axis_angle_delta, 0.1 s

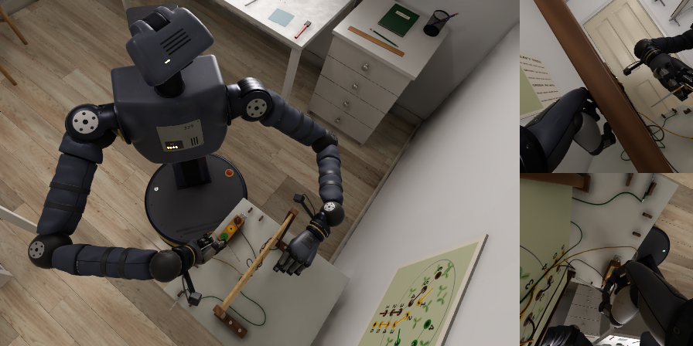R 428 60 874, -31 92 -22, -7 -25 -97, 0, tips 18 37 107, 20 51 108, 6 45 65, -10 42 57, -22 41 52. L 542 175 903, 35 -68 -65, -38 53 -76, 8, tips 18 -31 106, 18 -64 108, 6 -43 74, -10 -40 66, -22 -39 59. Base. Camera 645 14 1791, -40 20 -89, 28 96 9

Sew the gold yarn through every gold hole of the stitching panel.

right position: 1.6 1.8 -1.9; rotation: -0.58 0.46 -0.67 1.6; gripper: 0.0; thumb: 0.0 0.4 -0.2; index: 0.0 -0.4 -0.2; middle: 0.0 0.0 0.0; ring: 0.0 0.0 0.0; little: 0.1 -0.1 0.1
left position: 0.0 0.0 0.0; gripper: 0.8; thumb: 0.0 0.0 0.0; index: 0.0 0.0 0.0; middle: 0.0 0.0 0.0; ring: 0.0 -0.1 -0.1; little: 0.1 -0.1 -0.1
base: 0.0 0.0 0.0
